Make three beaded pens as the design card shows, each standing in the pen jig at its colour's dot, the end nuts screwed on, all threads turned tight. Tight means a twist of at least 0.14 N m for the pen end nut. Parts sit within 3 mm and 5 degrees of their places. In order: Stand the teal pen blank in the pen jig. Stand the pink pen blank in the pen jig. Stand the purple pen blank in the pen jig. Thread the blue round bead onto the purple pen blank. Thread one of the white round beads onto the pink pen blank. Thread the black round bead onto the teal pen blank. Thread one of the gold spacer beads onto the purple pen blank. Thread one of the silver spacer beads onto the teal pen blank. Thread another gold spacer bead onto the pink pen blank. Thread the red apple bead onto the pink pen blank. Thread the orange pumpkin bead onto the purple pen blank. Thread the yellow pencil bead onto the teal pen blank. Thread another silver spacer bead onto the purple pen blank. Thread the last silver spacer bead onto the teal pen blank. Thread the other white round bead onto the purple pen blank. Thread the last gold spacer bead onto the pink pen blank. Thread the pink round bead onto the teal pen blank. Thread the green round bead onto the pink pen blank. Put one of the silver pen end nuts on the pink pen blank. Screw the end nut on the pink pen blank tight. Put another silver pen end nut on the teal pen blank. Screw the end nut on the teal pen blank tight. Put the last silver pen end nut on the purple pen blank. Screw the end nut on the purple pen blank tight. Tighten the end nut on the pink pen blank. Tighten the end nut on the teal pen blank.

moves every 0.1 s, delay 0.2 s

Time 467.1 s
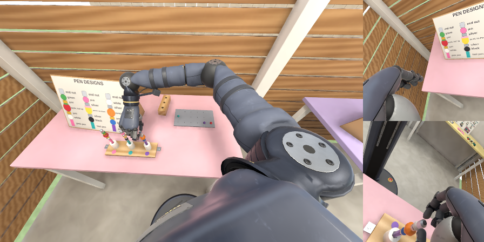C552 R457615327500600499500499400009t518530607i518564608m506543574r490541566l478539560e531557351 L375545267500600500556500417096t515512623i521394624m504394625r487393622l472396602e376543182 E466552

hold
hold
Rt500501500i500499500
Rt500505500i501495500
R499500499500501500500
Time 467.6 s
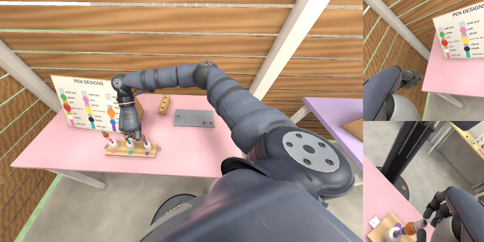C552 R457615327500600500519500402009t518530607i518564608m506543574r490541566l478539560e525558350 L375545267500600500556500417096t515512623i521394624m504394625r487393622l472396602e376543182 E466552

R500500500500503500500i501495500
R500500500500505500500t500499500i500495500e506496502
R501500501500513500500t500500498i500497498r500500499 Le500501501
R501500502500523500500t500504497i500495497m500500497r500500497l500500498
R501500502500534501500t501508495i501494495l501500497
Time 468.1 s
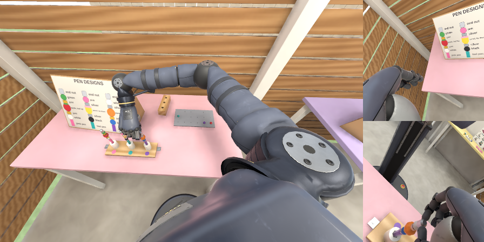C552 R456613327500600500512500401003t518533607i519558608m506543574r490541566l478539560e527554351 L375543267500600500556500417096t515512623i521394624m504394625r487393622l472396602e376542183 E466552

R502501502500543501500t501508496m500500497r500500497
R502500502500548500500t501509497i501492497m500500497r500500497l501501497e543494505
R501499501500549500500m500500497r500500497
R501499501500546501500m500500497r500500497l500500498
R501499501500543501500m500500497r500500497l500500498e525475499
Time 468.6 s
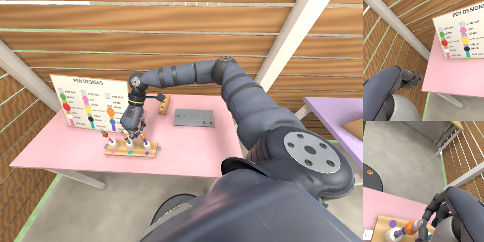C552 R457614328501600500451501413001t517534605i519557607m506543571r490541562l479540556e543554353 L375543267500600500556500417096t515512623i521394624m504394625r487393622l472396602e376542183 E466552

R501500500500538500500
R501500500500533500500t502509496m500500497r500501497l500501498e507473498
R501500500500531500500e503477498
R501500500500531500500
R502501500500532500500m500501498r499501499l500501498
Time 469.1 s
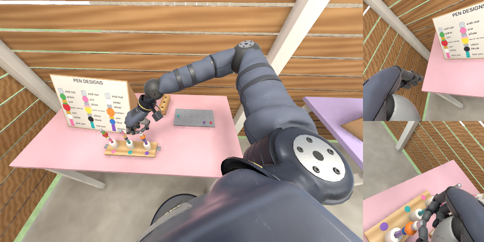C552 R458614329501600500403501474001t517534606i518557608m507543566r490541558l479541553e554540353 L375543267500600500556500417096t515512623i521394624m504394625r487393622l472396602e376542183 E466552

R502501500500534500500
R501500501500537500500e491510502
R501500501500543500500i502492495m500501499r500501499
R501500500501548500500
R501500499501551499500e457510500
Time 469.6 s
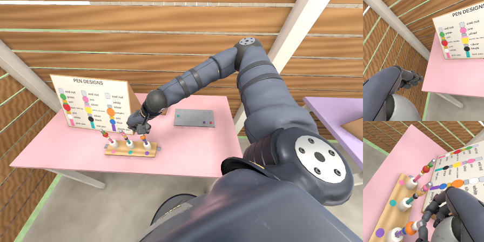C552 R458614329500600499407500536001t517534606i518557608m507544563r490542557l478542551e551543353 L375544267500600500556500417096t515512623i521394624m504394625r487393622l472396602e376542183 E466552

R501500499501551499500
R500500499501550499500e450508494
R501500499500547499500
R501500499500538499500e464504491
R501500499500527498500e471493491
